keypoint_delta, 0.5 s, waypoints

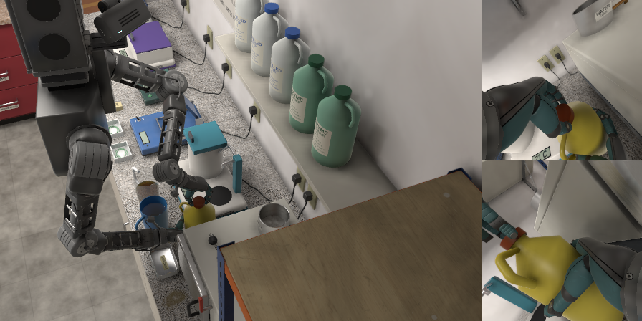R -136 1689 1300, 60 11 79, 80 1 -60, 96, tips 15 -13 121, 21 115 117, 4 115 120, -12 115 117. L -130 1566 1297, 0 100 0, -93 0 -37, 37, tips 16 -22 124, 25 -72 125, 6 -75 125, -10 -42 57. Base. Camera 1813, 1 72 70, 100 -2 0

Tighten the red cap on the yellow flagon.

R502500500500499499500500499t498547501i500479506m500481503r501491503 L500498500511500513488500489t506451476i496528490m499527490r500500500 B500500500
